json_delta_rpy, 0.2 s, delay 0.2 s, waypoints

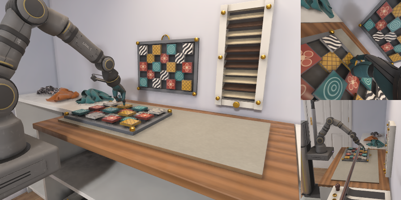R 549 8 52, -9 0 -100, 100 0 -9, 0, tips 28 66 79, 25 91 102, 5 34 54. Base. Camera -126 -616 270, 82 54 -21, 55 -84 -1

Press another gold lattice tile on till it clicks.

{"arm": {"position": {"x": 0.1, "y": -2.1, "z": 5.2}, "rotation": {"roll": -0.1, "pitch": 0.5, "yaw": 0.0}, "thumb": {"thumb_x": 0.1, "thumb_y": 0.3, "thumb_z": 0.4}, "index": {"index_x": -0.9, "index_y": 2.4, "index_z": 0.0}, "middle": {"middle_x": 0.0, "middle_y": -0.3, "middle_z": 0.3}}, "base": {"forward": 0.0, "left": -0.1, "turn_left": 0.0}}
